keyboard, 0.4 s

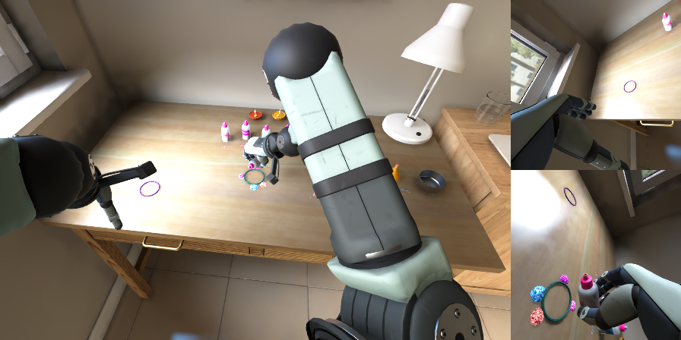R 4 544 534, 5 95 29, -84 -12 53, 23, tips 13 22 104, 18 56 105, 3 57 105, -11 52 102. L -260 380 267, 0 100 0, 62 0 -78, 81, tips 13 10 103, 18 -89 104, 3 -89 105, -11 -90 102. Camera 616, 0 73 68, 100 0 0

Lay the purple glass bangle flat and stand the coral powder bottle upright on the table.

R> a47 r4 s11 k13 e2 j8 x15 ring 1 -1 -1
